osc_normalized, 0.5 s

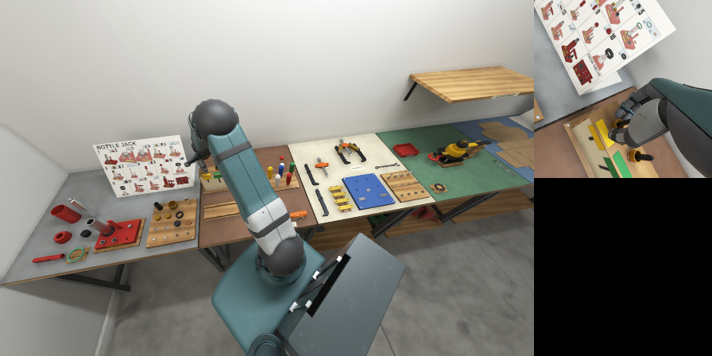R 650 -91 162, -13 3 -99, 98 -18 -13, 21, tips 15 29 125, 21 64 125, 4 65 125. Base. Head -46 52. Camera -7 119 866, 43 -44 -79, -72 -70 0

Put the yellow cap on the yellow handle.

[-0.063, -0.222, 0.317, -0.002, 0.018, -0.094, 0.57, 0.000, 0.000, 0.000, 0.000, 0.000, 0.000, 0.000, 0.000, 0.000, 0.000, 0.000, 0.000, 0.000, 0.000]
